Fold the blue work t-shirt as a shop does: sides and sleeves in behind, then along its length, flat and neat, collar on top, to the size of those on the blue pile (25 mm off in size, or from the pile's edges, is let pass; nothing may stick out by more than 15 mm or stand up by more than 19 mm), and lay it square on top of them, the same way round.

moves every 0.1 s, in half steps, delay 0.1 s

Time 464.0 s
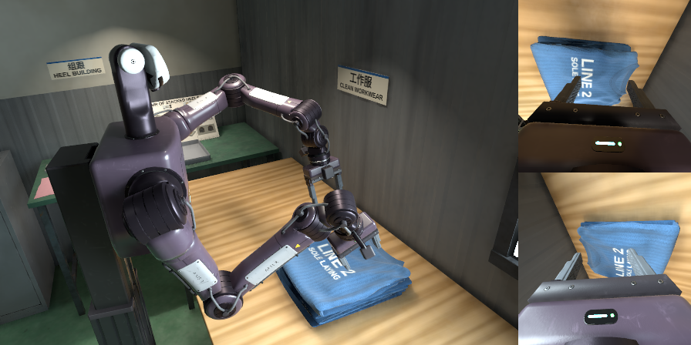C526 R558653436537587534415546475085e467660415 L545650505521597488590485541085e471569555

R521456499514504495500e534482518 L472454497495500491500
R523456500514504495500e534482512 L473454495495500491500
R523458498513502496500e532480516 L472456494493498490500
R520462498511502495500e529480519 L473458495493498490500
R518468499510502496500e525484512 L476466498494498494500
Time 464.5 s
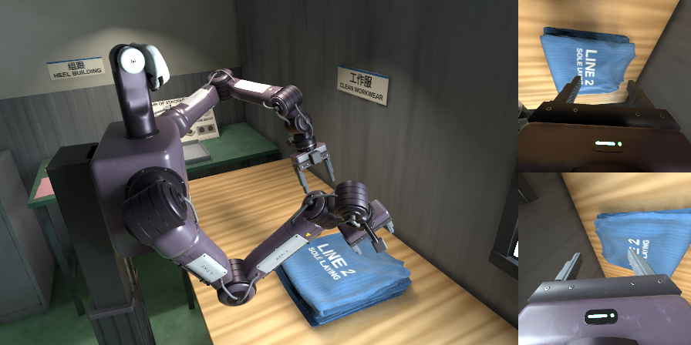C526 R564641436541580544416552483085e475655420 L538638504530594483588479543085e461566564

R516474499509502497500e524486508 L480470497496500496500
R513478499507502496500e520486506 L483476497497500494500
R509482497 L486482497
R503488497504500499500 L490486496497500497500
R501494499 L494494497499500499500
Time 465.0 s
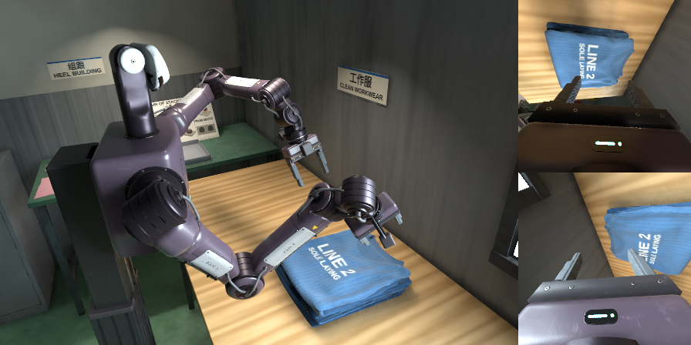C526 R568636436543577547417555487085e479653421 L534632504534592481587477544085e456566567

hold
hold
hold
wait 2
R496498496 L497498497
L499498496
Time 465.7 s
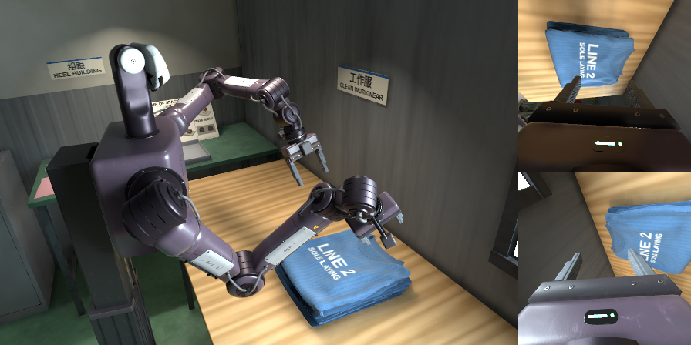C526 R568636436543576548417555488085e479652422 L534632504535592480587477544085e456566567

hold
hold
hold
R496502498497500500504 L496504498
R494508497496500501500 L493510498501500501500
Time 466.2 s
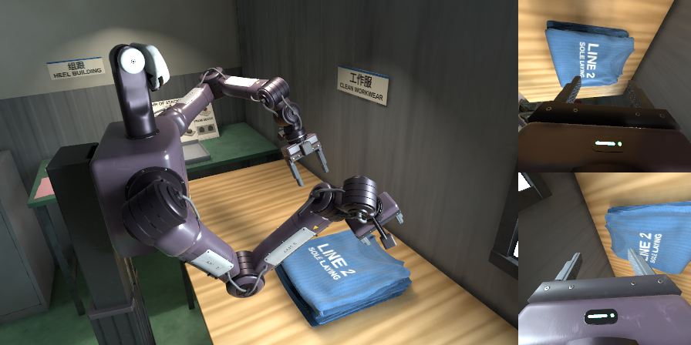C526 R568636436543577548417555487085e479652421 L534632503534592480587477544085e456566567

R493512496496500501500 L492514500501500504500
R492516494494498503500 L490518498503502506500
R487520493493498504500 L489524497504502504500
R487526493493498504500 L486530497504500504500
R486528491490498504500 L484534498504500507500
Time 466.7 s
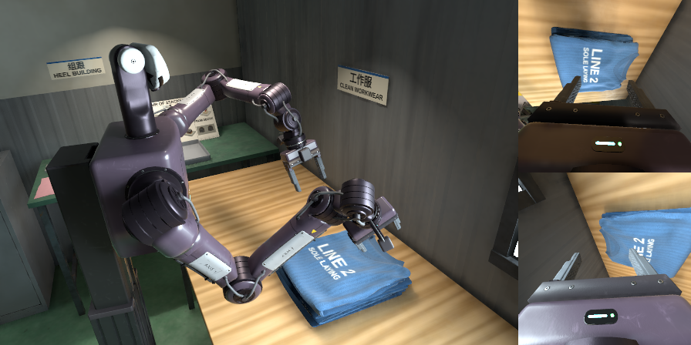C526 R566641434541580544416552484089e478654419 L532638503531593482588479543085e457567567

R483532491489498505505 L483538500505502509500
R485534490489498505500 L483540497505502509500e516504490
R486536491489498505500 L483540497505502509500
R483536491489498505500 L482538498505502509500
R483536491487498507505 L483540500505500509500
